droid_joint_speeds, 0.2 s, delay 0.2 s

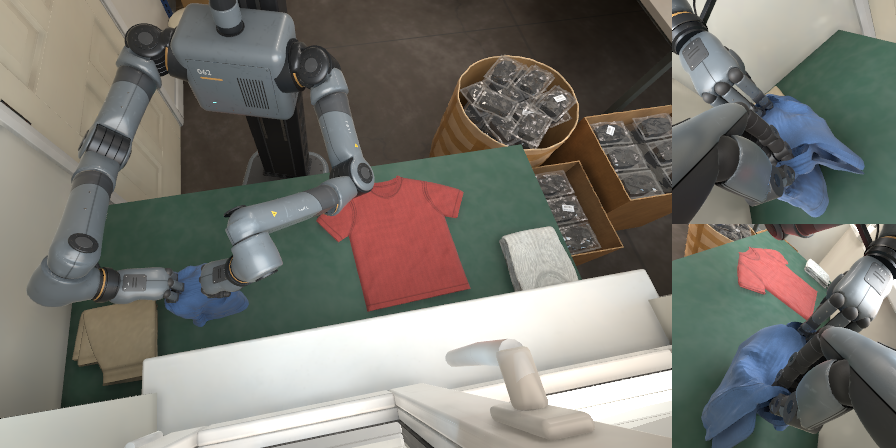R joints 78 23 -28 53 88 -102 -63, 658 -44 187, 0 -1 -100, -26 96 -1, 0, tips 17 38 123, 24 54 125, 6 55 125, -13 49 121. L joints 58 37 -24 90 82 -91 -26, 624 90 187, 0 0 -100, -26 97 0, 0, tips 17 -46 121, 25 -59 125, 6 -57 125, -13 -52 121. Torso joints 537. Base. Camera 768 350 974, -37 -4 -93, -13 99 1

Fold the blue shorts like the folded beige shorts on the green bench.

[-0.09, 0.06, 0.02, 0.21, -0.03, 0.08, 0.01, 1.00, 0.000, 0.000, 0.000, 0.000, 0.000, 0.000, 0.000, 0.000, 0.000, 0.000, 0.000, 0.000, -0.05, 0.04, -0.04, 0.16, -0.16, 0.11, 0.01, 1.00, 0.000, 0.000, 0.000, 0.000, 0.000, 0.000, 0.000, 0.000, 0.000, 0.000, 0.000, 0.000, 0.000, 0.000, 0.000, 0.00]
